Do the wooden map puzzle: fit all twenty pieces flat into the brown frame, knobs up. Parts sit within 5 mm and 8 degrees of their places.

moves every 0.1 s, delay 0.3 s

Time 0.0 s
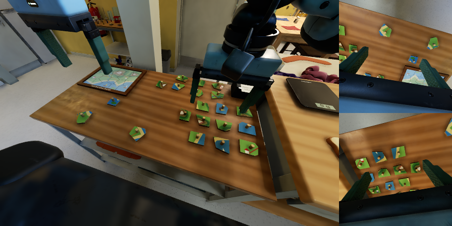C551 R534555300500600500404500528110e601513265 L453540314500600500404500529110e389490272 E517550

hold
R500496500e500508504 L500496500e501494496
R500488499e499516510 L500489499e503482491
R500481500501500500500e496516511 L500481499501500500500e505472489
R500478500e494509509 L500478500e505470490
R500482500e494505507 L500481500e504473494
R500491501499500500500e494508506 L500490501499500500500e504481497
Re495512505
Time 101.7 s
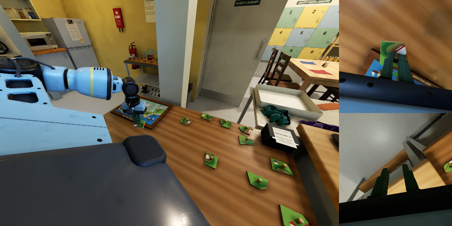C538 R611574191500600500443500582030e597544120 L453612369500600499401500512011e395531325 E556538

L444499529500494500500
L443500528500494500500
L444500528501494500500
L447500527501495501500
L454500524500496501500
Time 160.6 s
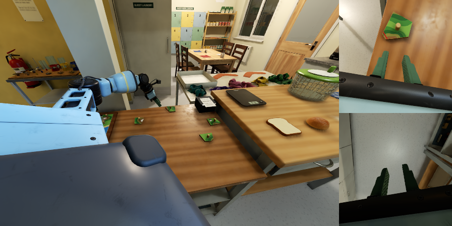C538 R612574191500600500443500582030e597544120 L493617422547588508517500402030e429558351 E556538

L516508505501503500500
L507505503
hold
L500500500
hold
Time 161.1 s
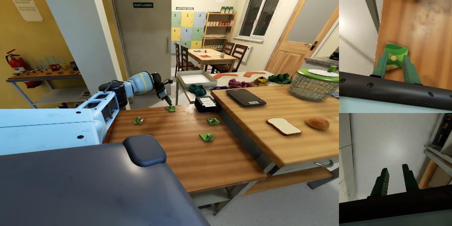C538 R611574191500600500443500582030e597544120 L507620426549587504509500400030e446561354 E556538

L499502500
L499507500
L499512500
L499516499
L499516500500500500470
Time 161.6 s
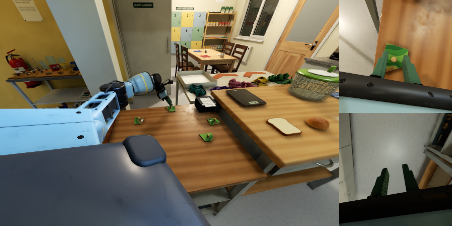C538 R611574191500600500443500582030e597544120 L507621426549587505509500400030e446562354 E556538

L499511500
L500505500
hold
hold
hold
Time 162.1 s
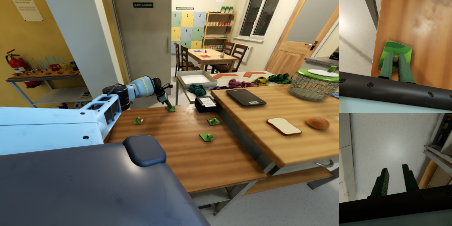C538 R611574191500600500443500582030e597544120 L506627425549587504509500400012e447565354 E556538

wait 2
L500494500
L499484499499503500500
L494470493499513499500
L486464484500524499500
L472471472500533500500
L461483461500539500500
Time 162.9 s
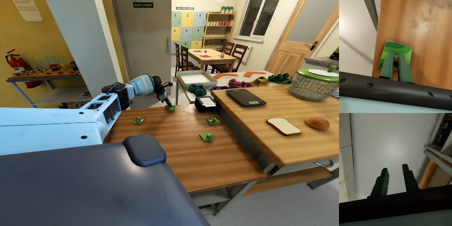C538 R611574191500600500443500582030e597544120 L505620424550587500501499400011e447562354 E556538

L453492458500542500500
L449498460500542500500
L448500463499542500500
L446501465499542500500
L443501469500542501500
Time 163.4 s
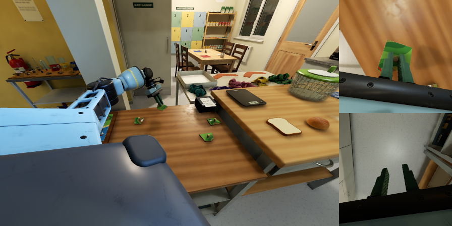C538 R612574191500600500443500582030e597544120 L484611406538587469436501423011e433558352 E556538

L440501473500541501500
L439501477499541501500
L438501482499542501500
L436500487500542500500
L436500491500541500500
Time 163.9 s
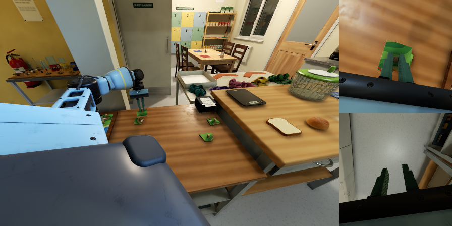C538 R612574191500600500443500582030e597544120 L454612390505587451401500489011e420553347 E556538

L436500495500541501500e474486484
L436500499500542501500
L437501504500541500500
L437501508500541500500
L439501511500541500500
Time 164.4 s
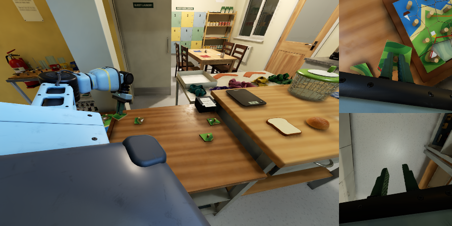C538 R612574191500600500443500582030e597544120 L419612386468587462422499563011e406545338 E556538

L442503513501539500500
L453510512501531500500
L467518510500521500500
L483520507500511500500
L494516503
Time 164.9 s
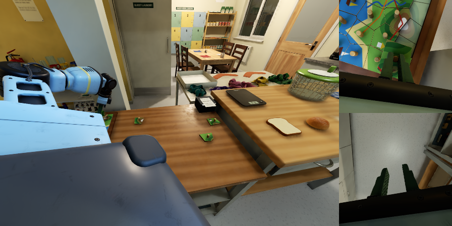C538 R612574191500600500443500582030e597544120 L388614391451587491481499598011e396536328 E556538

L499509501
L500503500500500500500
hold
hold
hold
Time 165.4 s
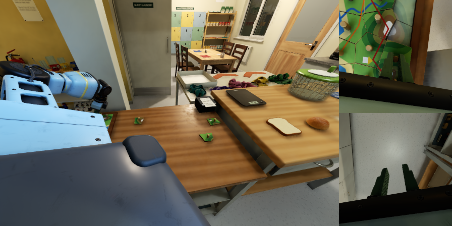C538 R612574191500600500443500582030e597544120 L383621393451587496491500600011e396537328 E556538

L500501500
L500503500
L500505500
L500506500
L501506500
L502506500
L501505500
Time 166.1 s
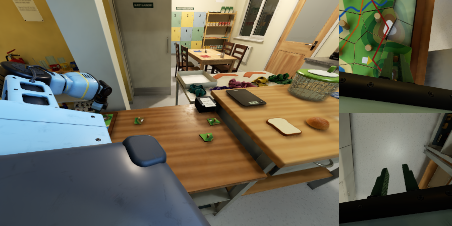C538 R612574191500600500443500582030e597544120 L383623393451587496491500600011e397537329 E556538

L500505500
hold
L500502500
hold
hold
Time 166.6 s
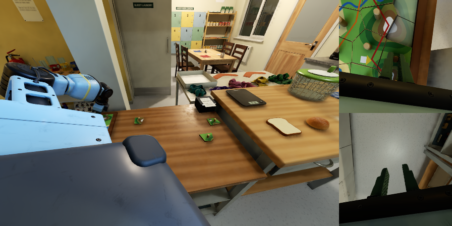C538 R612574191500600500443500582030e597544120 L383625393451587496491500600011e398538330 E556538

L500501500500500500510
L500501500500500500519
hold
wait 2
L500498500
L500493500
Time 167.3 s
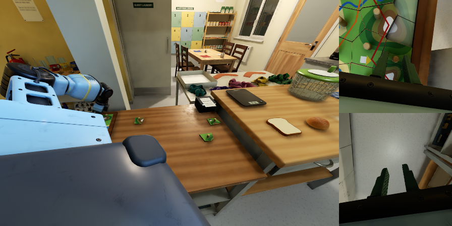C538 R612574191500600500443500582030e597544120 L384625393451587496491500600030e398538330 E556538

L502488500500499500500
L514483499500496499500e497500497
L530482499500492498500
L545488499500486498500
L556496498500482497500
L561500498501479496500
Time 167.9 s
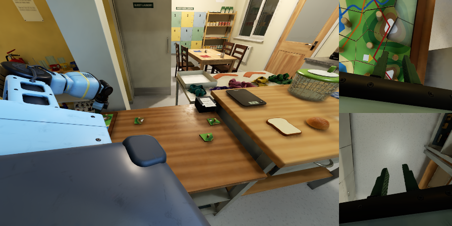C538 R612574191500600500443500582030e597544120 L388619393452587494487500599030e397538329 E556538

L561500498501478496500
L561501498502476496500
L561501498502474496500
L559500498502474496500
L556501499503475497500
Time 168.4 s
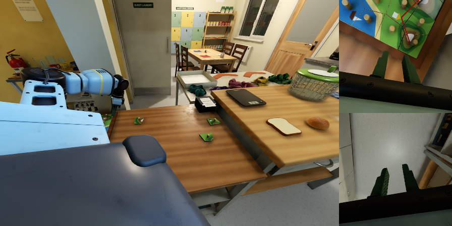C538 R612574191500600500443500582030e597544120 L418617392462590480453500588030e406545338 E556538

L547503499503479498500
L538504499502483498500
L525506500501488498500
L514507500501492499500
L506505500
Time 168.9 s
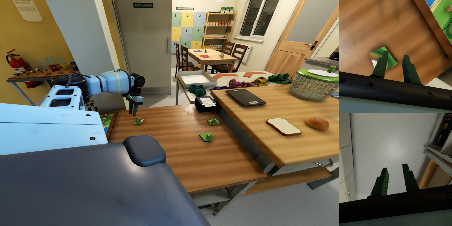C538 R612574191500600500443500582030e597544120 L447618391478593471420499559030e416551345 E556538

hold
hold
hold
L499507499
L499513498
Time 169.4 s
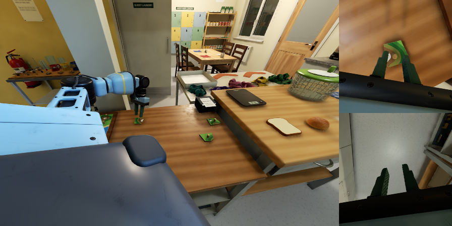C538 R612574191500600500443500582030e597544120 L453620391482594470414500551030e418552346 E556538

L499516499
L500515500500500499470
L500511500
L500505500
hold
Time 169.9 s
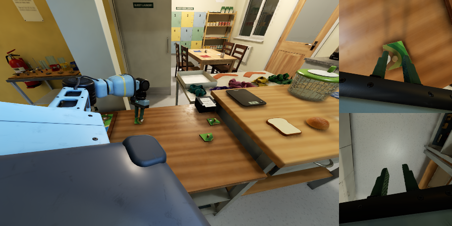C538 R612574191500600500443500582030e597544120 L453626391483594470414500551025e419554347 E556538

hold
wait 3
L500493500
L498483500501502501500
L488470501501511501500
L475463500500521500500
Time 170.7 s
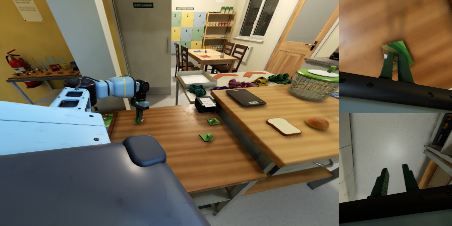C538 R612574191500600500443500582030e597544120 L453627391483594470414500551011e419554347 E556538

L457471500500528500500
L441485501500532500500e468481478
L434495502500533500500e467483474
L434499501500533500500
L434500501500533501500
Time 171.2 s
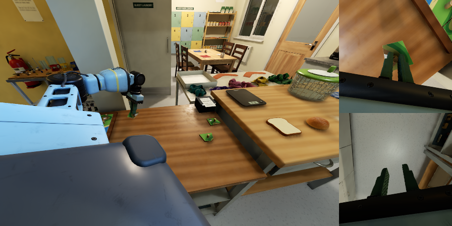C538 R612574191500600500443500582030e597544120 L439613391473594479436499577011e407545339 E556538

L434500501500533501500
L433499502500534500500e475486468
L434500502500534500500
L434501502501533500500
L438503501500532500500
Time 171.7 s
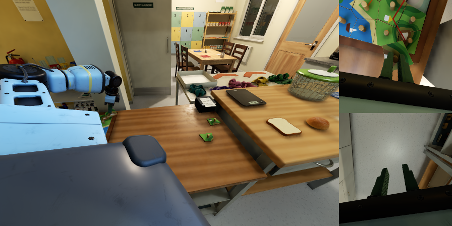C538 R611574191500600500443500582030e597544120 L402612392466594498493500600011e392535323 E556538

L450511500500526500500
L464520501500518501500
L480521501500510501500
L492517501
L499509500
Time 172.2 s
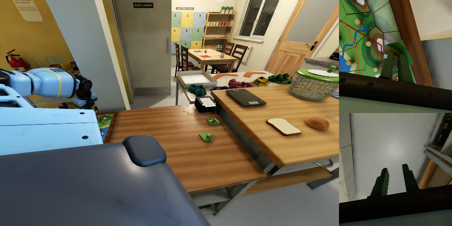C538 R612574191500600500443500582030e597544120 L371616392470594516545500589011e385535312 E556538

hold
hold
hold
L500500500
L499501500
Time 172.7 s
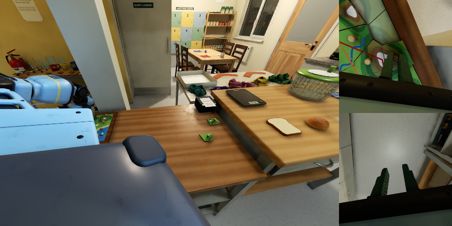C538 R612574191500600500443500582030e597544120 L368621393470594517551500586011e385537313 E556538

hold
L500503500
L500505500
L500506500
L501505500
L501505499
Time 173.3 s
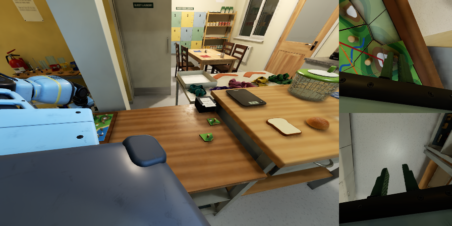C538 R612574191500600500443500582030e597544120 L367623392470594517550500586011e385538313 E556538

L500505499
L500503500
hold
hold
L500501500501500499510
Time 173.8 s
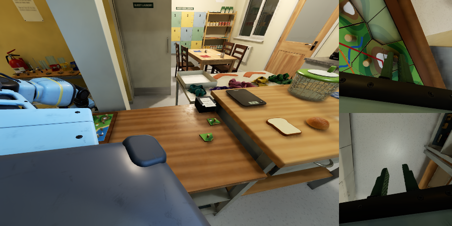C538 R612574191500600500443500582030e597544120 L367625392470594517550500586011e386538314 E556538

L500500500501500499519
L500500501500501500500
hold
L500500500500500500500
L500498499
L500492500
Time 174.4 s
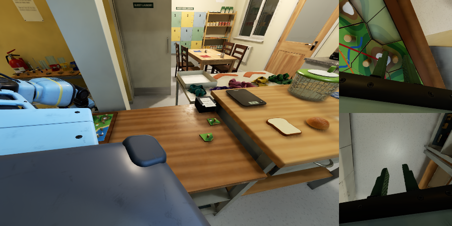C538 R612574191500600500443500582030e597544120 L368625392471594518551500586030e386538314 E556538

L503485500e497497493
L520482496
L539484492
L554490490500501500500
L562497489
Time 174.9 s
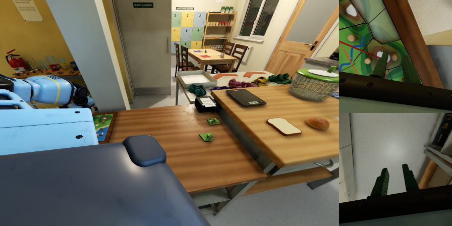C538 R612574191500600500443500582030e597544120 L371620392471594518551499586030e385536311 E556538

L564500488e504499507
L564501488500501500500
L565501488
L565501488499501500500
L565500488e514510524
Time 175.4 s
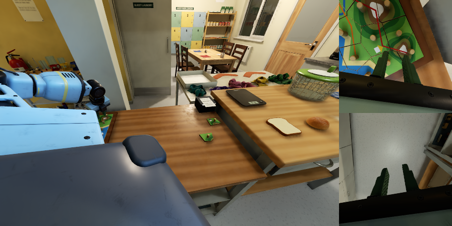C538 R612574191500600500443500582030e597544120 L403617386471594519552499585030e387532313 E556538

L564500488499501500500e516515526
L564500488e520517529
L564501488500501500500e524519531
L564501488
L565500488500501500500
